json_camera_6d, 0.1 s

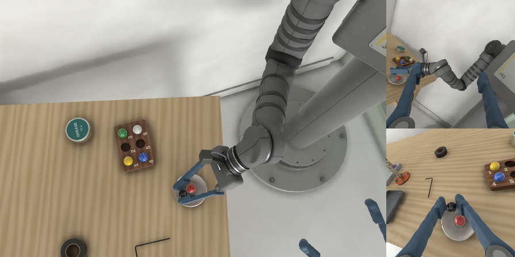R -27 163 893, -72 51 47, -35 -85 39, 21. L 261 177 636, -53 -80 27, 78 -59 -22, 124. Camera 970, 0 -23 -97
{"right": {"position": [-0.027, 0.163, 0.893], "rotation": [-0.597, -0.118, -0.793, -0.349, -0.852, 0.390], "gripper": 0.021}, "left": {"position": [0.261, 0.177, 0.636], "rotation": [-0.332, -0.090, -0.939, 0.778, -0.589, -0.219], "gripper": 0.124}}

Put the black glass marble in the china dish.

{"right": {"position": [-0.027, 0.164, 0.896], "rotation": [-0.598, -0.118, -0.793, -0.349, -0.852, 0.390], "gripper": 0.012}, "left": {"position": [0.261, 0.177, 0.636], "rotation": [-0.332, -0.090, -0.939, 0.778, -0.590, -0.218], "gripper": 0.124}}
